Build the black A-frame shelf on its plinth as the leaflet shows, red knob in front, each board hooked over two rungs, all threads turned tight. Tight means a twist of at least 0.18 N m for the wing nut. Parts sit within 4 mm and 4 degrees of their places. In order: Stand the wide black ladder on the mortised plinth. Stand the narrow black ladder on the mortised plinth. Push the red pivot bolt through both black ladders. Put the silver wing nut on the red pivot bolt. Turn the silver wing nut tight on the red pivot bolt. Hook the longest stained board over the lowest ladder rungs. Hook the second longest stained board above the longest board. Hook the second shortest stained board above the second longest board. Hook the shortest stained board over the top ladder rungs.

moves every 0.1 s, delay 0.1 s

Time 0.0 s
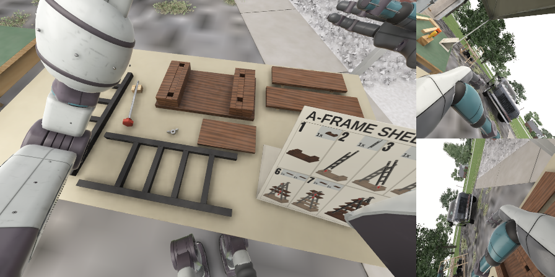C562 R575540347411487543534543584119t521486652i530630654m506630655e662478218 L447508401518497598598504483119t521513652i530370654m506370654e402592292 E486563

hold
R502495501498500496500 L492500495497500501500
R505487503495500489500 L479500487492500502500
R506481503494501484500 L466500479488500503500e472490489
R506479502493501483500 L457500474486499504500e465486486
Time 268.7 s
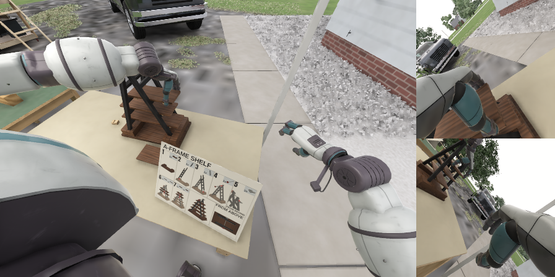C550 R584622347510579560454450573064t521516653i534600654m509600654e617629192 L453613415488599504473501404105t521500654i530375655m506377655e355545325 E534550

Lm500510500
hold
Lt501473501
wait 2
L497505502502500506500
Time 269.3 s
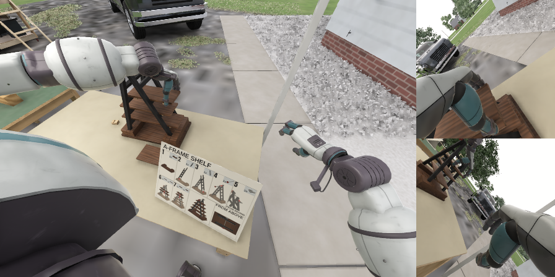C550 R584623347510579560454450573064t521516653i534600654m509600654e617629192 L453613415488599504473500404103t521500654i530377655m506377654e355545325 E534550

L493509504503499510500
L489508505502499508500
L485502506
L481499505
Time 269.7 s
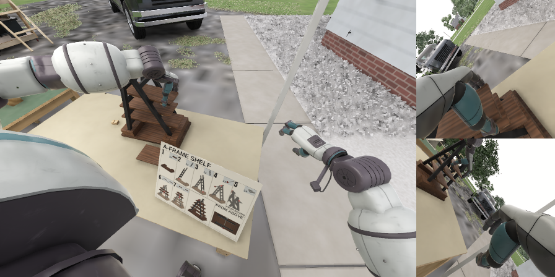C550 R584623347510579560454450573064t521516653i534600654m509600654e617629192 L448615417478597506474500404103t522500654i530377655m505378654e356547326 E534550

L481498504
L482498504500500499500
L485498504500500498500
L488497504499500494500
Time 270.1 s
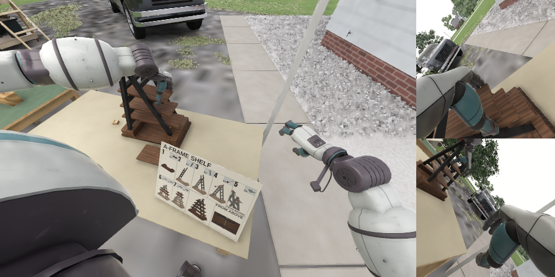C550 R584623347510579560454450573064t521516653i534600654m509600654e617629192 L441614419479598506474500404103t522500654i530377655m505378654e353541323 E534550

L490496503498500491500
L493497502
L497500500500500497500
hold
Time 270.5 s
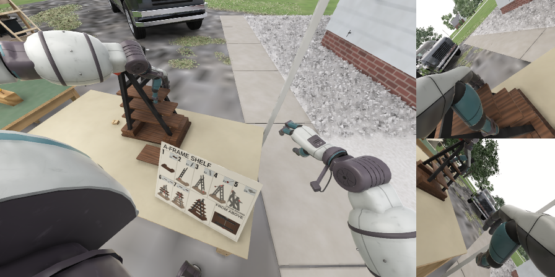C550 R584622347510579560454450573064t521516653i534600654m509600654e617629192 L439613420487599504474500404103t522500654i529377655m506378654e352535320 E534550

hold
Li500514503
hold
L501500500t500486501i500507501m500505500
Lt500501500i500501500m500501500
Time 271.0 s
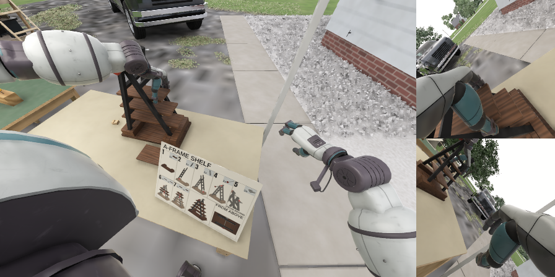C550 R584622347510579560454450573064t521516653i534600654m509600654e617629192 L439613420488599504474500404103t521501654i530376655m506377654e351535320 E534550

L502500500i499500500m500499500
L502499500i500499500
L505497499t501500500m500499500
L512493497i500499500m500499500
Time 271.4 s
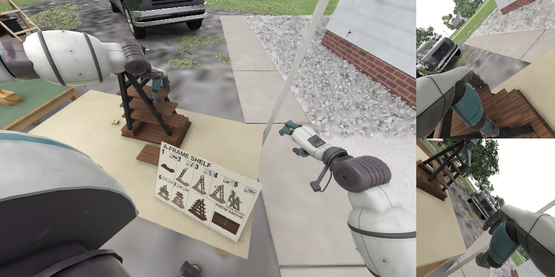C550 R584622347510579560454450573064t521516653i534600654m509600654e617629192 L440613419488599504474501404107t521503653i529375655m505376654e352536320 E534550

L520488495t501503500i500497499m500495500
L526484493t500511498i500497499m500494500
L529482492t500509499
L529483492t500506499i501496499
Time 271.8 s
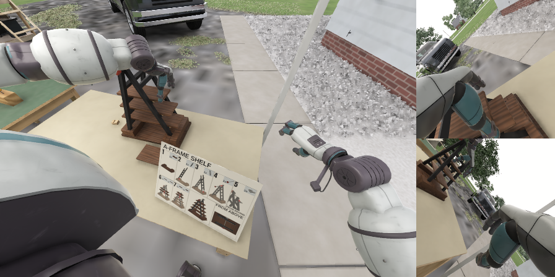C550 R584623347510579560454450573064t521516653i534600654m509600654e617629192 L450606417488599504474501404119t521512652i529375655m505370654e354542323 E534550

L522488495
L511494498i500496499
hold
hold
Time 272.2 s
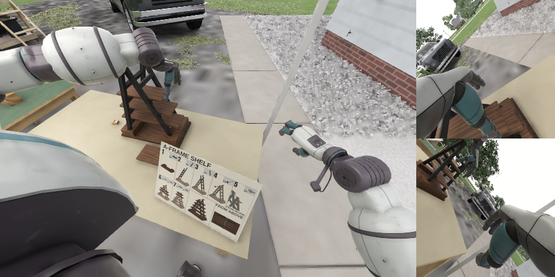C550 R584623347510579560454450573064t521516653i534600654m509600654e617629192 L456603415488599504474501404119t521514652i530371654m505370654e357546326 E534550

hold
hold
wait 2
L494501485501503498500
L487501470503507495500
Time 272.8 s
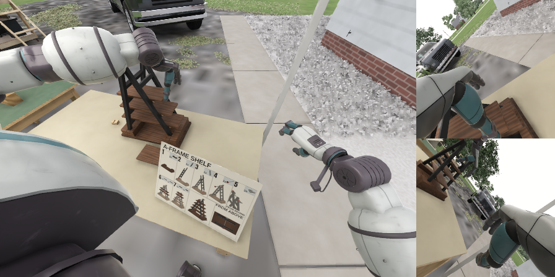C550 R584623347510579560454450573064t521516653i534600654m509600654e617629192 L456603415488599504473501404119t521514652i530370653m505370654e355543324 E534550

L480499458503509493500e472434456
L475499453502509492500e476433450
L469500455501509492500e481434446
L465502458500508494500e486439446
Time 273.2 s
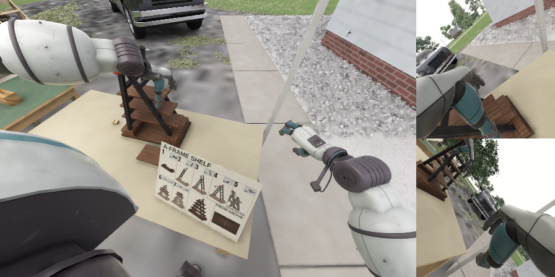C550 R584622347510579560454450573064t521516653i534600654m509600654e617629193 L448604398498599510462508408119t522514652i530370653m505370654e345516305 E534550

L461507462499507496500e492450451
L459513466498507497500e496459458
L460520470498506498500
L461527475498504499500
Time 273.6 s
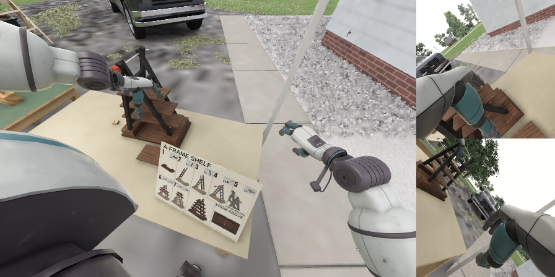C550 R584623347510579560454450573064t521516653i534600654m509600654e617629192 L431608383503599510452510413119t521514652i530370653m505370654e342499287 E534550

L465536481497502499500
L470543486497499499500
L475548492496497498500
L479550496496496498500
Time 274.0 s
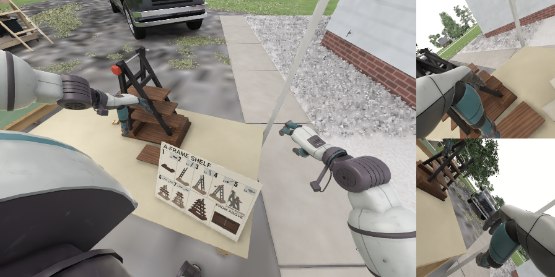C550 R584623347510579560454450573064t521516653i534600654m509600654e617629192 L417624375505600506451508413119t521514652i530370653m505370654e339504283 E534550

L483552499496494498500
L486552501496492498500
L489547503496492498500
L492542503496493498500
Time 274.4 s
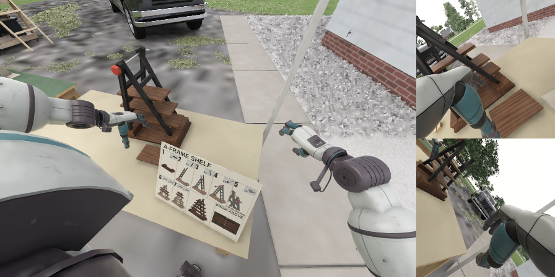C550 R584623347510579560454450573064t521516653i534600654m509600654e617629192 L410646374509600501460504409119t521514652i530370653m505370654e336521287 E534550

L494535503497494499500
L495527503498495499500
L497515502499497500500
hold
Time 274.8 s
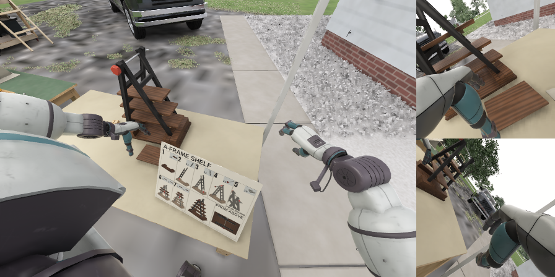C550 R584623347510579560454450573064t521516653i534600654m509600654e617629192 L408660376512599497467501406119t521514652i530370653m505370654e336529291 E534550

hold
L500499500500500500500
hold
hold
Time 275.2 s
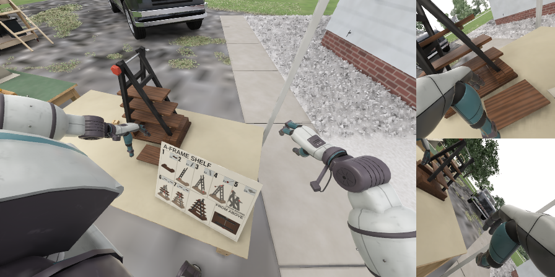C550 R584623348510579560454450573064t521516653i534600654m509600654e617629192 L408660376511599497468501405119t521514652i530370653m505370654e336529291 E534550

hold
hold
L501514500
L501528501
L501536502
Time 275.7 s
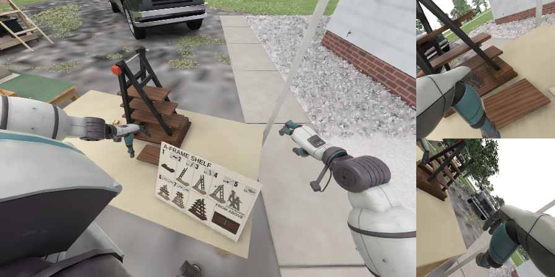C550 R584623348510579560454450573064t521516653i534600654m509600654e617629193 L408666376511599497468501405119t521514652i530370653m505370654e337534293 E534550

L501535503
L502530501
L502524500
L501518499
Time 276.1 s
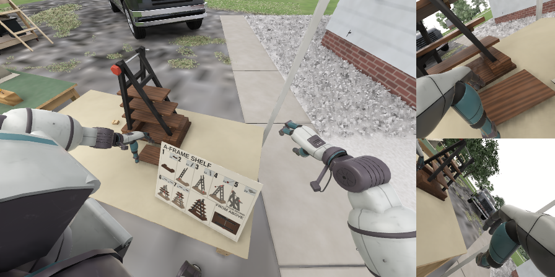C550 R584623347510579560454450573064t521516653i534600654m509600654e617629192 L409679377512599497468501405119t521514652i530370653m505370654e339543297 E534550

L501513499
L500507500
hold
hold
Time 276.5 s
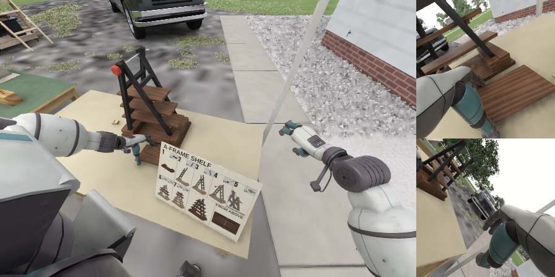C550 R584623347510579560454450573064t521516653i534600654m509600654e617629192 L409683377512599497468501405119t521514652i530370653m505370654e339545299 E534550

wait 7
Lt500493501i500506501m500503500
Lt500491501i500508501m500505500
Lt500492501i500507501m500505500
Lt500494500i500499500m500505500
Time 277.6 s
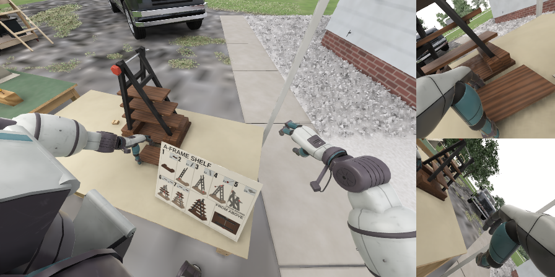C550 R584623347510579560454450573064t521516653i534600654m509600654e617629192 L409683377512599497468501405109t522505653i529378655m506374654e339545299 E534550

Lt500499500m500505500
Lm500505500
Lt500496500i500502500m500501500
Lt500484502i500509502m500503501
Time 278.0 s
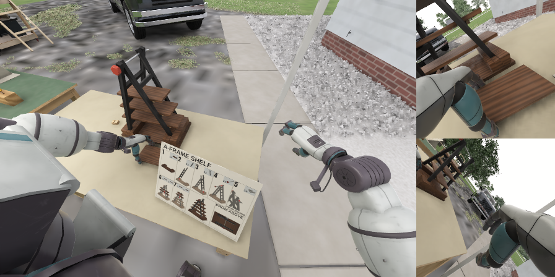C550 R584623347510579560454450573064t521516653i534600654m509600654e617629192 L409683377512599497468501405107t522504653i529376655m506378654e339545299 E534550

Lt500474502i500515503m500506501
Lt501471501i500518503m500510501
hold
Lm500510500
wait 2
L500493500
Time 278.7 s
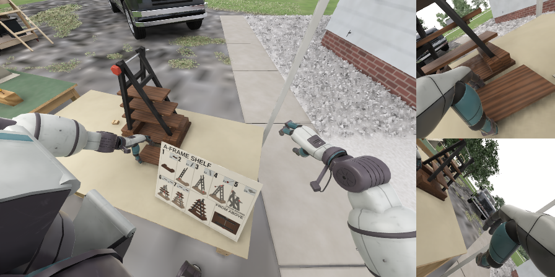C550 R584623347510579560454450573064t521516653i534600654m509600654e617629192 L409683377512599497468501405102t522500654i530377655m505378655e339545299 E534550

L500485500
L500477500
L501473500
L501473500
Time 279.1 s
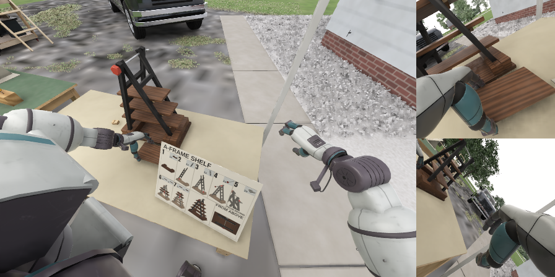C550 R584623347510579560454450573064t521516653i534600654m509600654e617629192 L409674377511599497468501405102t522500654i530377655m505378654e338540296 E534550

L500477500
L500487501
hold
L500500500
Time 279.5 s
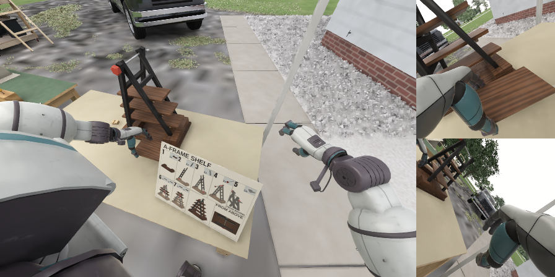C550 R584623347510579560454450573064t521516653i534600654m509600654e617629192 L409668377511599497468501405102t522500654i530377655m505378654e337535294 E534550

hold
L500497500500499500500
L499489498498495505500
L497478497496491510500
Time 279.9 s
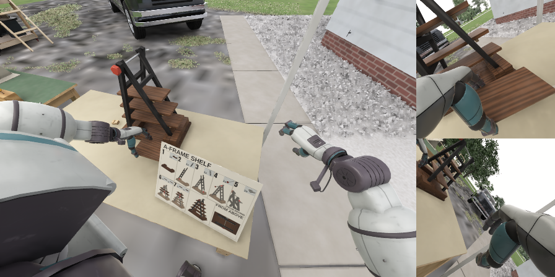C550 R584623347510579560454450573064t521516653i534600654m509600654e617629192 L409666376509600496471499404102t522500654i530377655m505378654e338534294 E534550

L492469496494489512500
L485463498493489512500
L477460500493490511500e497481486
L472459502494492510500e496483482
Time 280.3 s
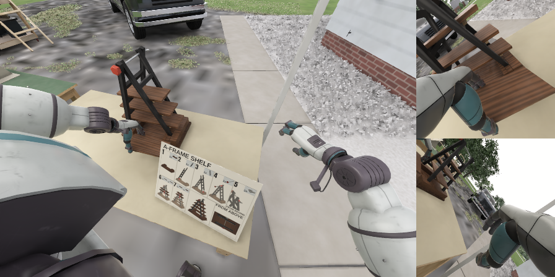C550 R584623348510579560454450573064t521516653i534600654m509600654e617629192 L402652375493599488487487402102t522500654i530377655m505378654e337525290 E534550

L468460504494493508500
L465461505495494507500
L464461507496495506500
L463462508496496504500e498485482
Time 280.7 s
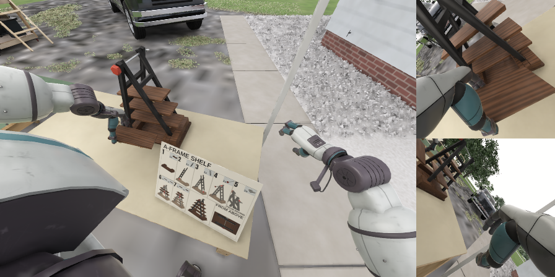C550 R584623347510579560454450573064t521516653i534600654m509600654e617629192 L387635377484597480498480402102t522500654i530377655m505378654e335517282 E534550

L462464508496497503500e498486482
L461465509498498502500e498487481
L460467509e498488480
L459467510500499499500e499490481
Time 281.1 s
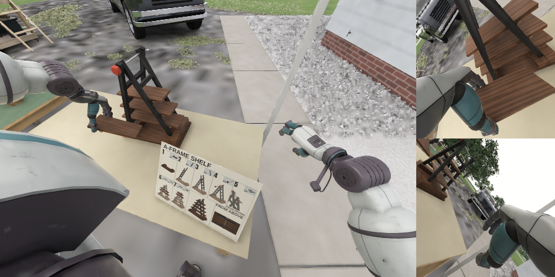C550 R584623347510579560454450573064t521516653i534600654m509600654e617629192 L370620380482596477502476403102t522500654i530377655m505378654e335512274 E534550

L458468512500500497500e499492483
L459469515501501496500e498497485
L460471521503503494500e496505489
L463474527505505492500e496513495
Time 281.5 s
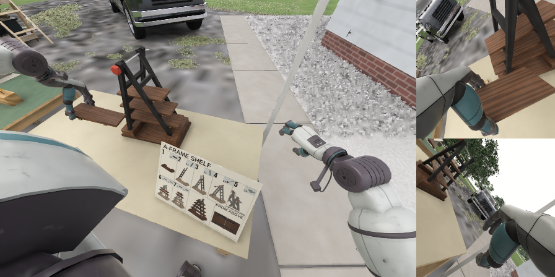C550 R584623348510579560454450573064t521516653i534600654m509600654e617629192 L353607387487597478498478402102t522500654i530377655m505378654e334511268 E534550

L470477535506506489500e496521504
L480480541506507488500e497528515
L491481546506507489500
L501483549505506491500
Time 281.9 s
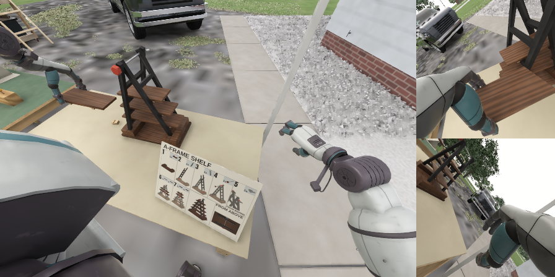C550 R584623348510579560454450573064t521516653i534600654m509600654e617629193 L345598404502599487485487402102t522500654i530377655m505378654e333521274 E534550

L507483549504505492500
L510483549504505493500
L512484548504505493500
L514485547504504493500
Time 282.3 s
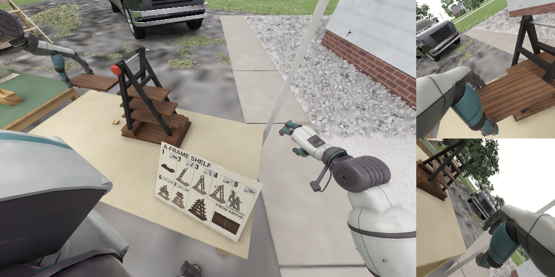C550 R584623347510579560454450573064t521516653i534600654m509600654e617629192 L349590425513599491476495403102t522500654i530377655m505378654e337530292 E534550

L520486543504503494500
L527487536503503495500
L534490521502502497500
L537493505
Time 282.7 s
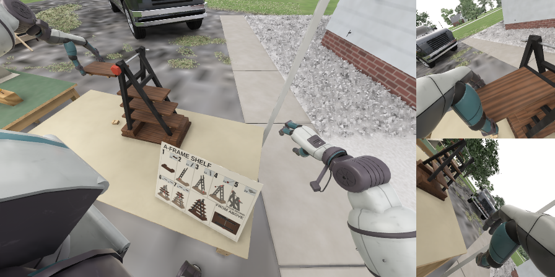C550 R584623347510579560454450573064t521516653i534600654m509600654e617629192 L360585440520598494472500404102t522500654i530377655m505378654e343534306 E534550

L532495495502500501500
L524497492
L513499495
L505500499
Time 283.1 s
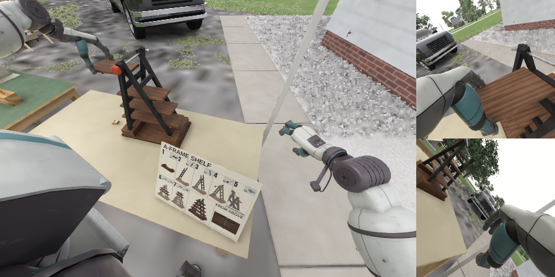C550 R584623348510579560454450573064t521516653i534600654m509600654e617629193 L371584438518598496472501404102t522500654i530377655m505378654e342533304 E534550

Lt501473500i498517502m501510500
hold
L500500499
L503503498
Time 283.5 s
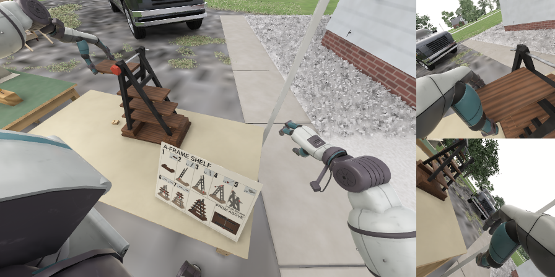C550 R584623347510579560454450573064t521516653i534600654m509600654e617629192 L371584438519598496472501404102t522501653i529378655m505378654e342533304 E534550

L507507497
L510506497
L512503496e498503497
L512500496
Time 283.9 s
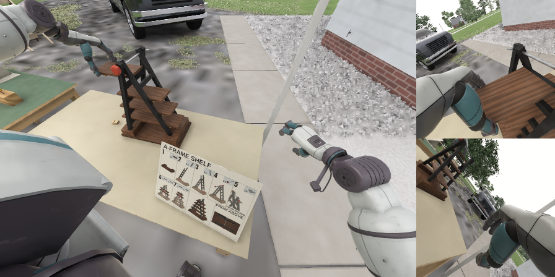C550 R584623348510579560454450573064t521516653i534600654m509600654e617629192 L375587437519598496472501404102t522501653i529378655m505378654e341533303 E534550

L511499497
L506500498
hold
hold
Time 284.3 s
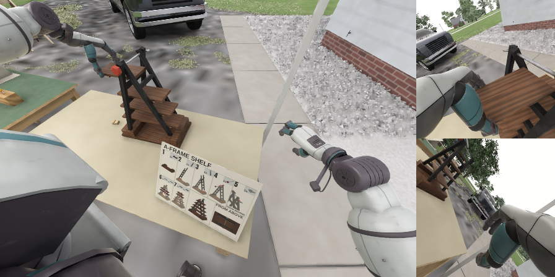C550 R584623348510579560454450573064t521516653i534600654m509600654e617629192 L378587436519598496472501404102t522501653i529378655m506378654e341534302 E534550

hold
L510500497499500499500
L520500495499501498500
L526501493500501499500
L526501493
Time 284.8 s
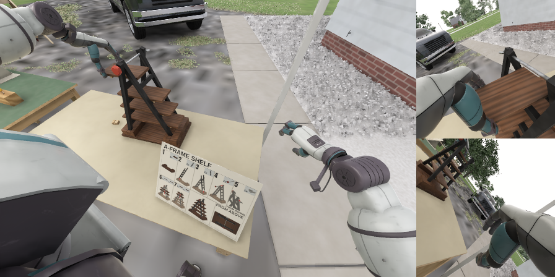C550 R584623348510579560454450573064t521516653i534600654m509600654e617629192 L385587435520598495471501404102t522501653i529378655m506378654e341533302 E534550

L526502492
L526502493
L523504494
L518507495
